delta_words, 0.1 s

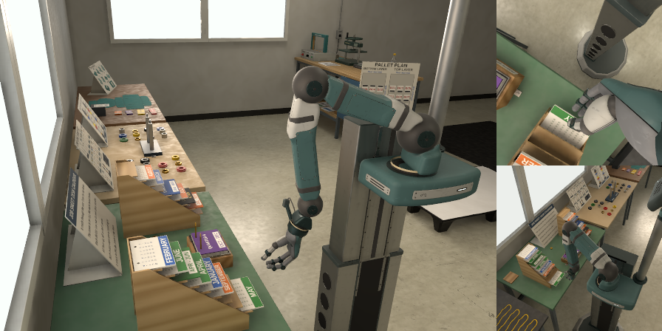R 81 780 1096, -84 53 -13, 52 85 14, 15, tips 15 32 124, 21 62 125, 4 62 126. Base. Camera 1750, 1 38 92, 100 -2 0

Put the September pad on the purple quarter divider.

R away 1 tipaway 0 close 1t500500500i500500500m500500500 B525500501
